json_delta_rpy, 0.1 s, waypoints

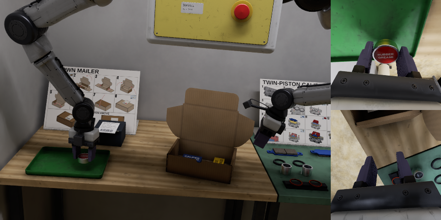R 279 -200 159, 4 34 -94, 99 -12 0, 40. L 181 412 63, 0 0 -100, -11 -99 0, 47. Base. Camera -938 -27 664, 93 13 -33, 16 -99 6

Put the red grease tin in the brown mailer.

{"right": {"position": {"x": -1.2, "y": -0.1, "z": -0.2}, "rotation": {"roll": -0.1, "pitch": 0.1, "yaw": -0.1}}, "left": {"position": {"x": 30.9, "y": -65.9, "z": 50.0}, "rotation": {"roll": -0.4, "pitch": 0.3, "yaw": -0.1}, "grip": 0.47}, "base": {"forward": 0.0, "left": -0.1, "turn_left": 0.0}}
